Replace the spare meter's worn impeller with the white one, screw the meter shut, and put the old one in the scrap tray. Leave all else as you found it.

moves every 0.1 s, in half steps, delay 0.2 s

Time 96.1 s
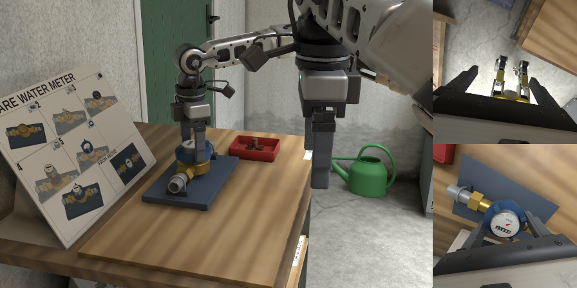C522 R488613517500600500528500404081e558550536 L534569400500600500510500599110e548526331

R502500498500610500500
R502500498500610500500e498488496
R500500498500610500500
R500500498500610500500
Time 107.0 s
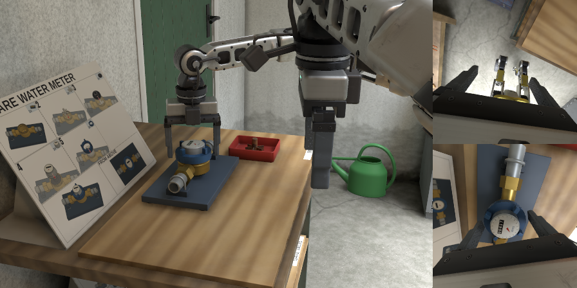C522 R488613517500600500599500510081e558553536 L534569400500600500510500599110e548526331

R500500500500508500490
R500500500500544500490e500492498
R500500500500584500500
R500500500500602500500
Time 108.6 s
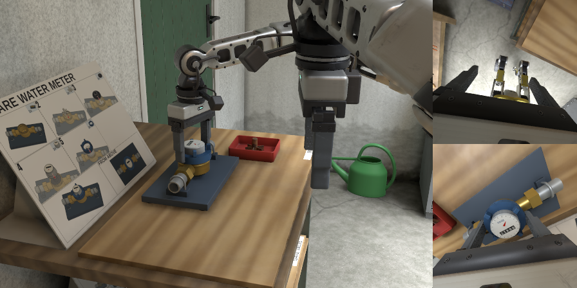C522 R488614517500600500433500426081e558549535 L534569400500600500510500599110e548526331

R500500498500604500500
R500500498500604500500
R500500498500606500500e498486494
R500500498500606500500
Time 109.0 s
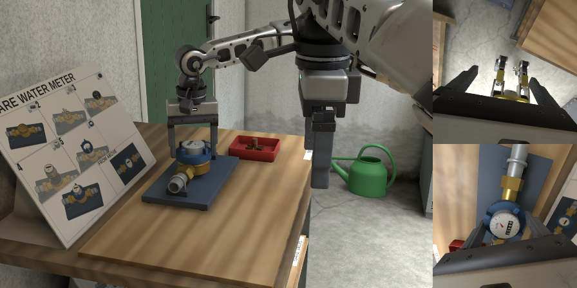C522 R488614517500600500400500496081e558548535 L534569400500600500510500599110e548526331

R500500498500600500500
R500500498500582500500
R500500498500562500500
R500500500500536498500
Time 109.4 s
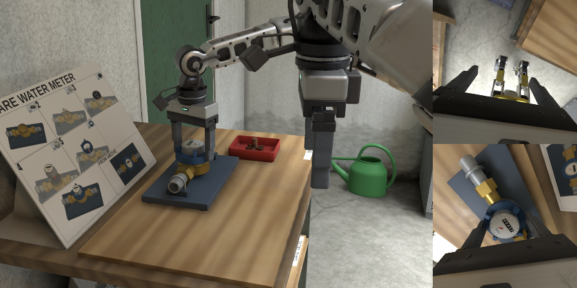C522 R488614517500600500424500565081e557545534 L534569400500600500510500599110e548526331

hold
R502500500500506500500
hold
hold
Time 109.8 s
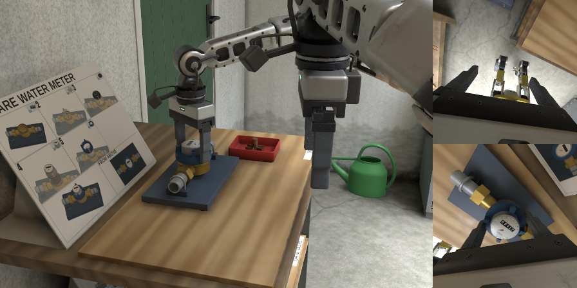C522 R488614517500600500438500579081e557545533 L534569400500600500510500599110e548526331

R502500502500506500519
hold
hold
R500500500
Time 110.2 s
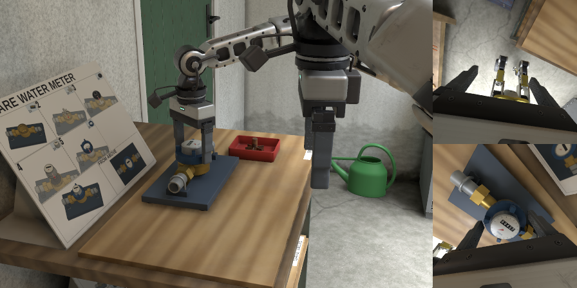C522 R488614517500600500439500579095e557545533 L534569400500600500510500599110e548526331

R500498500500500500500
R500486500
R500472500500498500500
R500452500500484500500
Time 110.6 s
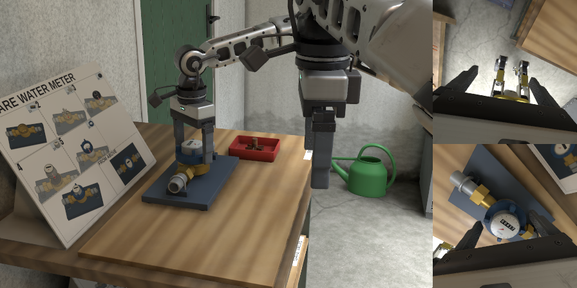C522 R488614517500600500440500580100e557545534 L534569400500600500510500599110e548526331

R502434500500468500510
R516426494500462500500
R532426491500462500500
R554438483500462500500e544468521
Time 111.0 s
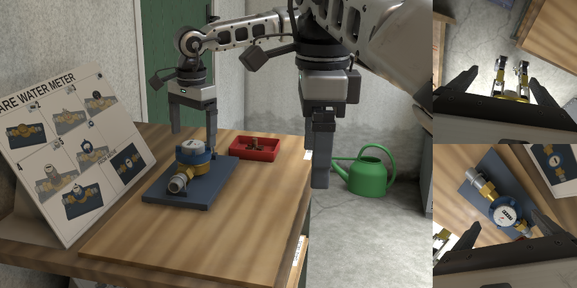C522 R488604517500600500431500572109e559542533 L534569400500600500510500599110e548526331

R572454477500462498500
R583468476500462498500
R585478474500462500500
R574488478500462500500
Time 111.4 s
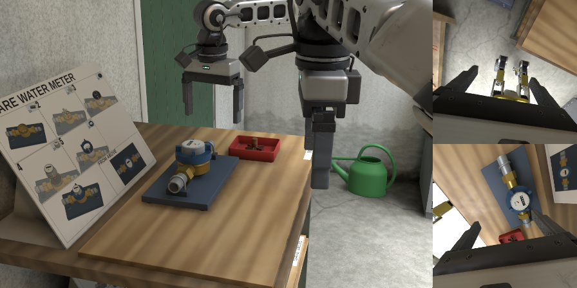C522 R502589513500600500411500546110e568535538 L534569400500600500510500599110e548527331

R558496481500464498500
R532500489500478498500
hold
hold
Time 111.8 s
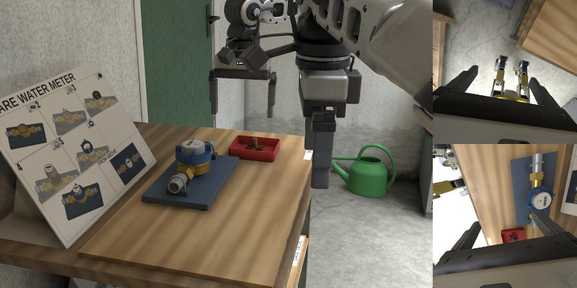C522 R517587508499600500402499520110e578536545 L534569400500600500510500599110e548526331

hold
R500500500
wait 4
R500500500500498500500
hold
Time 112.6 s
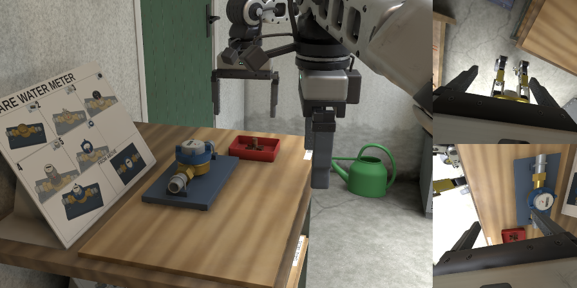C522 R517587508500600500402500519110e579536545 L534569400500600500510500599110e548526331

hold
hold
hold
hold
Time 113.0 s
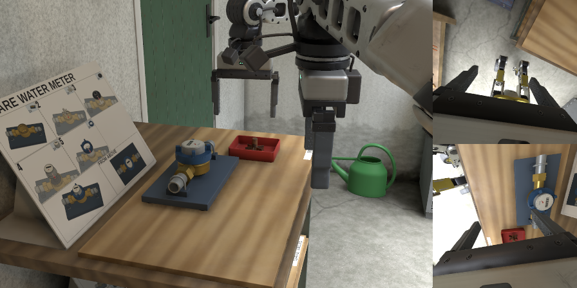C522 R517587508500600500402500518110e579536545 L534569400500600500510500599110e548526331

hold
hold
hold
hold
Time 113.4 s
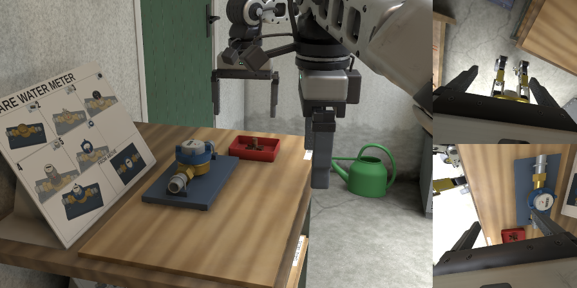C522 R517587508500600500402500518110e579536545 L534569400500600500510500599110e548526331

done
